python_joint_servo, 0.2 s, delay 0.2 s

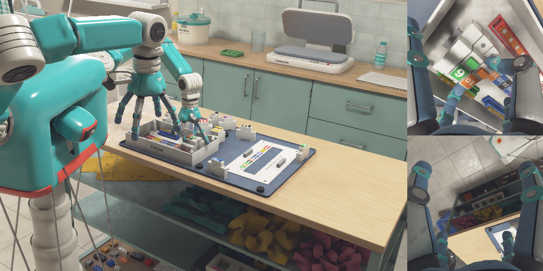R joints 129 58 -95 102 -51 87 155, 391 -150 367, 0 0 -100, 0 100 0, 126, tips 0 -73 123, 72 0 123, 0 72 123, -72 0 123. L joints 56 100 -77 124 -92 63 -70, 323 442 71, 0 0 -100, -32 -95 0, 38, tips 0 26 121, 85 0 118, 0 -25 121, -76 0 122. Torso joints 450. Base. Camera 739 -1026 756, -22 89 -40, 97 25 4
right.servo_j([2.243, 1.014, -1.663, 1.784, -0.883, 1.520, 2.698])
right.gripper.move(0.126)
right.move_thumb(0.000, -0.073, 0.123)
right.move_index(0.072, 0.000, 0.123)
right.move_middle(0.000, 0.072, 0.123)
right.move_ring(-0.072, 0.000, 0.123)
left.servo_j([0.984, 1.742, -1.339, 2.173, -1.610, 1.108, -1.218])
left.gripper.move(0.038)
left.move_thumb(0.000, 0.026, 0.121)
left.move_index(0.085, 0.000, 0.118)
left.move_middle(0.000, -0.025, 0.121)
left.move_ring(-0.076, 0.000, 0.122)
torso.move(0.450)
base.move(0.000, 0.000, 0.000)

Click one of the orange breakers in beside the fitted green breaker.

right.servo_j([2.243, 1.006, -1.663, 1.775, -0.883, 1.522, 2.696])
left.servo_j([0.960, 1.723, -1.352, 2.155, -1.637, 1.081, -1.225])
left.gripper.move(0.023)
left.move_thumb(0.000, -0.009, 0.097)
left.move_index(0.084, 0.000, 0.118)
left.move_middle(0.000, 0.021, 0.081)
